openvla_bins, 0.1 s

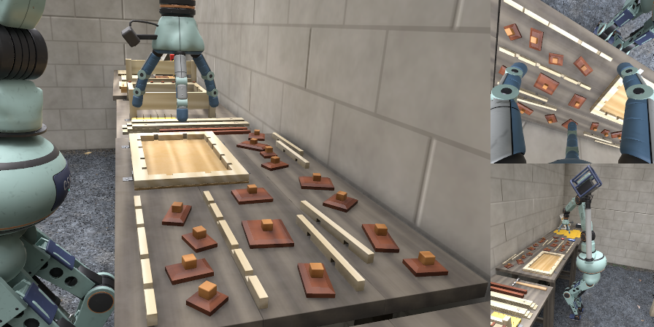R -120 -106 738, -4 95 31, -23 -32 92, 142, tips 0 -82 147, 71 41 147, -71 41 147. Base. Camera 388, 4 -95 -32

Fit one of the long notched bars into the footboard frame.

128 128 128 128 128 128 255 128 128 128 128 128 128 128 128 128 138 136 130
